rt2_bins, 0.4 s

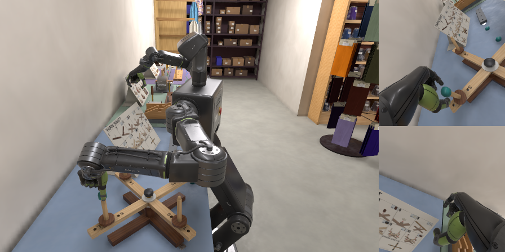R 461 -263 376, 1 1 -100, 100 0 1, 39, tips 15 10 115, 15 84 115, 6 43 74, -10 41 66, -21 39 60. L 226 474 242, 0 0 -100, -71 70 0, 23, tips 15 -20 124, 15 -73 126, 6 -44 74, -10 -40 66, -21 -39 60. Base. Camera -213 1007 772, 24 -88 -42, -96 -27 1

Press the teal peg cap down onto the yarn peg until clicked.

0 128 128 128 128 128 128 151 128 128 128 128 128 128 128 128 128 128 128 128 128 128 128 128 128 124 126 128 128 208 128 123 128 128 133 128 128 128 128 128 128 128 128 128 128 128 128 128
